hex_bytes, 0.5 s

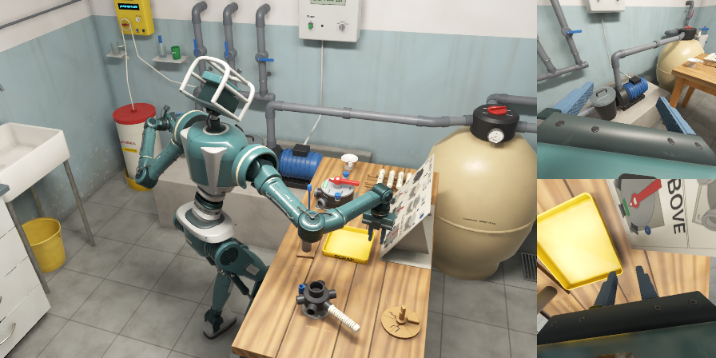R 357 1166 1325, -2 100 -2, 89 1 -45, 33. L -442 1034 2120, 82 20 54, 48 28 -83, 110. Base. Camera 2058, -2 55 83, 100 4 0

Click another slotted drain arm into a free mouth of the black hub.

B7D77177F80080AC29B2F800800800800800800000800800800
